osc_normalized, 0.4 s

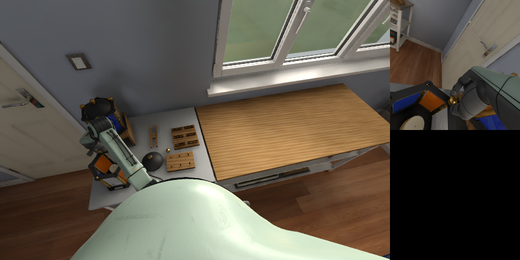R 571 406 930, 0 0 -100, 46 89 0, 6, tips 11 39 149, 28 74 150, 8 53 84, -13 50 75. Base. Camera 101 -12 1667, 56 -10 -82, -18 -98 0

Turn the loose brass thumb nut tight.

[0.000, 0.000, 0.000, 0.000, 0.000, 0.000, 0.87, 0.007, -0.064, 0.013, -0.026, 0.067, 0.015, 0.000, 0.000, 0.008, 0.000, 0.000, 0.000, 0.000, 0.000, 0.000]
